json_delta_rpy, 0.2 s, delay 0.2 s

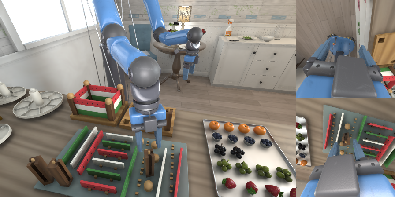R 615 -575 177, 14 -13 -98, -69 -72 0, 46. L 532 -15 165, 0 0 -100, 0 -100 0, 94. Base. Camera 768 -806 539, -46 68 -57, 83 55 -1

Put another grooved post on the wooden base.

{"right": {"position": {"x": -1.6, "y": 1.2, "z": -16.6}, "rotation": {"roll": 0.0, "pitch": 0.1, "yaw": 0.5}}}
